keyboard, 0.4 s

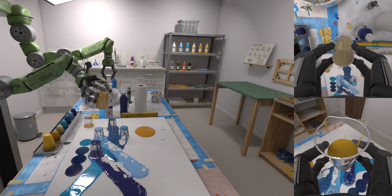R -194 214 679, 74 50 -45, -53 0 -85, 58, tips 18 -38 147, 18 36 146, -18 37 146, -18 -38 146. L -293 244 1249, 0 100 0, 99 0 14, 35, tips 18 25 146, 18 -25 146, -18 -23 146, -18 23 147. Base. Camera 559, 1 31 95, 100 -3 0

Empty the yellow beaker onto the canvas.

R> d2 f3 w7 q1 x15 L> x15
